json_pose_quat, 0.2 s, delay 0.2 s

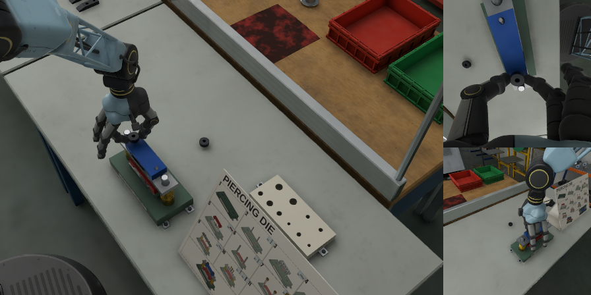R 546 47 1026, 1 -1 -100, -99 11 -1, 23, tips 0 -24 175, 30 95 176, 0 23 178, -30 95 176. Base. Camera 389 -820 2118, 26 54 -80, 90 -43 0
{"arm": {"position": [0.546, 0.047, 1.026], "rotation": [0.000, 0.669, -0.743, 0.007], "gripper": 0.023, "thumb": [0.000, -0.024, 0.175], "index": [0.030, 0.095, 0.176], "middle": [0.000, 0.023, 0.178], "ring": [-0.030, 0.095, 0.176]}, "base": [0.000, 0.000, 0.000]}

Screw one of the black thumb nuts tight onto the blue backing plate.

{"arm": {"position": [0.546, 0.047, 1.022], "gripper": 0.009, "thumb": [0.000, -0.013, 0.172], "middle": [0.000, 0.006, 0.172]}}
